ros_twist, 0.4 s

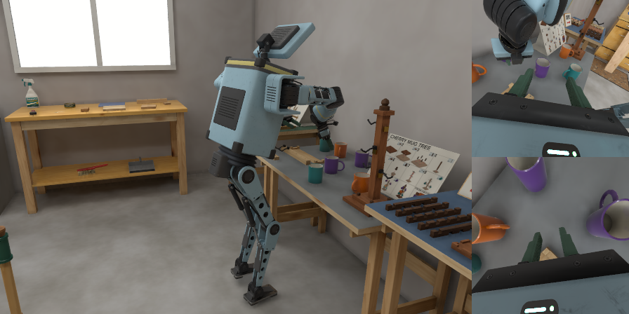R 556 -40 116, 32 -33 -89, -71 -71 1, 35. L 373 97 247, 24 -92 -31, -97 -26 1, 66. Base. Camera -1005 -1583 706, 47 83 -29, 87 -50 0

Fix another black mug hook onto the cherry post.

right_twist: {linear: {x: 0.000, y: 0.000, z: 0.000}, angular: {x: 0.00, y: 0.00, z: 0.00}}
right_gripper: {position: 0.035}
left_twist: {linear: {x: 0.000, y: 0.000, z: 0.000}, angular: {x: 0.00, y: 0.00, z: 0.00}}
left_gripper: {position: 0.066}
cmd_vel: {linear: {x: -0.037, y: 0.038}, angular: {z: 0.609}}
